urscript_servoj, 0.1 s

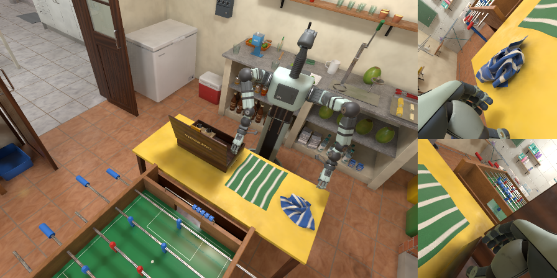R joints 120 9 26 102 25 23 -3, 573 -124 154, 8 3 -100, 100 0 8, 42, tips 13 13 104, 18 67 105, 3 68 105, -10 68 102. L joints 123 31 -20 102 -20 17 -30, 490 422 104, 0 0 -100, -99 -10 0, 43, tips 13 -11 105, 18 -66 105, 3 -66 105, -10 -66 102. Torso joints 809. Base. Camera 1598 138 1281, -64 -30 -71, -49 87 8
servoj([2.0940, 0.1568, 0.4601, 1.7866, 0.4339, 0.4024, -0.0551]) # right
rq_move(124) # right
set_thumb([0.013, 0.013, 0.104]) # right
set_index([0.018, 0.067, 0.105]) # right
set_middle([0.003, 0.068, 0.105]) # right
set_ring([-0.010, 0.068, 0.102]) # right
servoj([2.1467, 0.5406, -0.3544, 1.7804, -0.3492, 0.2890, -0.5291]) # left
rq_move(120) # left
set_thumb([0.013, -0.011, 0.105]) # left
set_index([0.018, -0.066, 0.105]) # left
set_middle([0.003, -0.066, 0.105]) # left
set_ring([-0.010, -0.066, 0.102]) # left
set_torso([0.809])
set_base([0.000, 0.000, 0.0000])

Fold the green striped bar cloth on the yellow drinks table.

servoj([1.9515, 0.0285, 0.4982, 1.6273, 0.5097, 0.3826, 0.0277]) # right
rq_move(184) # right
set_thumb([0.014, 0.031, 0.100]) # right
set_index([0.018, 0.056, 0.103]) # right
set_middle([0.003, 0.064, 0.104]) # right
set_ring([-0.010, 0.066, 0.102]) # right
servoj([2.0864, 0.4494, -0.2452, 1.7628, -0.2857, 0.3153, -0.4650]) # left
set_thumb([0.013, -0.012, 0.105]) # left
set_index([0.018, -0.065, 0.105]) # left
set_middle([0.003, -0.065, 0.105]) # left
set_ring([-0.011, -0.066, 0.102]) # left
set_base([0.000, 0.000, -0.0001])
